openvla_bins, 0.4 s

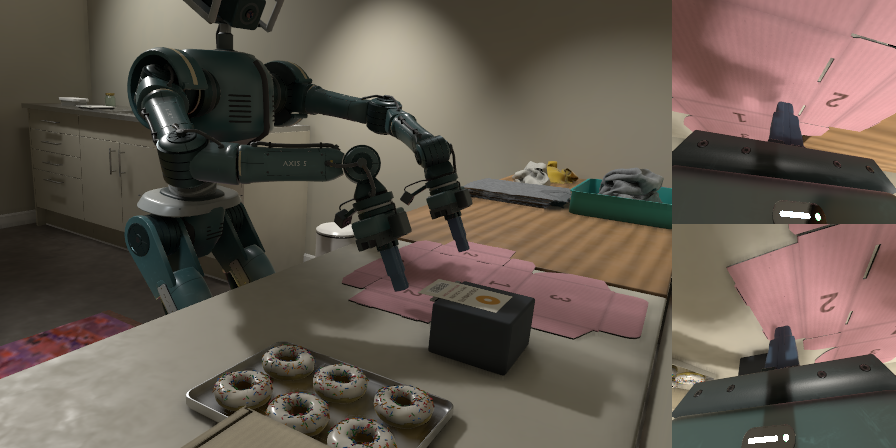R 107 99 927, 31 95 1, 53 -18 83, 0. L 269 46 1175, 31 95 -1, 55 -17 82, 0. Base. Camera 1157, 5 -97 -24

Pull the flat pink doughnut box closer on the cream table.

128 143 131 128 128 128 0 128 143 131 128 126 127 0 128 128 128
